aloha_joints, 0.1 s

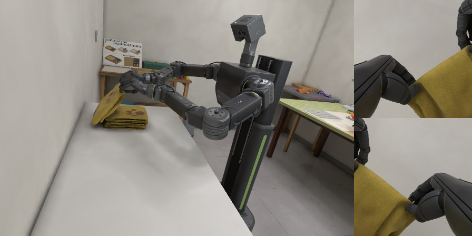R joints 79 48 -90 109 -19 -45 103, 649 -110 188, 78 27 -56, 56 12 82, 0, tips 14 38 102, 17 50 106, 3 48 105, -11 41 102, -23 42 92. L joints 69 33 -78 105 -16 -53 90, 648 21 188, 78 -27 -57, -56 11 -82, 0, tips 15 -40 101, 13 -52 105, 4 -49 105, -11 -45 102, -23 -46 92. Torso joints 625. Base. Camera 672 988 472, -27 -89 -37, -96 23 15
[1.212, 0.577, -1.363, 1.827, -0.279, -0.918, 1.564, 0.00, 0.015, -0.040, 0.101, 0.013, -0.052, 0.105, 0.004, -0.049, 0.105, -0.011, -0.045, 0.102, -0.023, -0.046, 0.092, 1.373, 0.841, -1.564, 1.896, -0.330, -0.784, 1.806, 0.00, 0.014, 0.038, 0.102, 0.017, 0.050, 0.106, 0.003, 0.048, 0.105, -0.011, 0.041, 0.102, -0.023, 0.042, 0.092, 0.625, 0.000, 0.000, 0.000]

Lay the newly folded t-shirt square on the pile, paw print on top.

[1.151, 0.596, -1.368, 1.890, -0.364, -0.957, 1.589, 0.00, 0.017, -0.059, 0.089, 0.016, -0.033, 0.097, 0.004, -0.042, 0.101, -0.011, -0.044, 0.102, -0.023, -0.046, 0.092, 1.305, 0.869, -1.556, 1.960, -0.421, -0.828, 1.839, 0.00, 0.017, 0.061, 0.088, 0.017, 0.029, 0.097, 0.004, 0.039, 0.101, -0.011, 0.042, 0.102, -0.023, 0.042, 0.092, 0.625, 0.000, 0.000, 0.000]
